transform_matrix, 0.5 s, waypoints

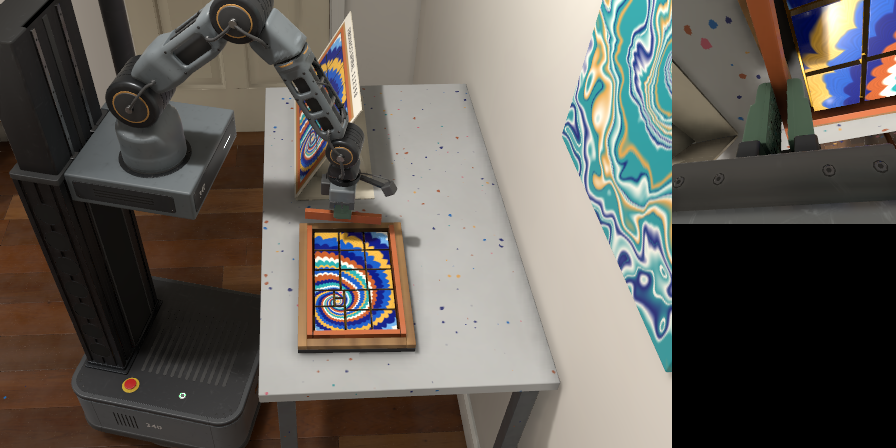R 484 4 899, -1 1 -100, 12 -99 -1, 10. Base. Camera 687 -1105 2007, -14 69 -71, 98 21 1
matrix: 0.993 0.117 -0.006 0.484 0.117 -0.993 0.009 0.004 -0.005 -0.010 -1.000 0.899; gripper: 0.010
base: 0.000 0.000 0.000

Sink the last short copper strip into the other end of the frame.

matrix: 0.973 0.232 0.003 0.503 0.232 -0.973 0.008 -0.001 0.004 -0.007 -1.000 0.893; gripper: 0.000
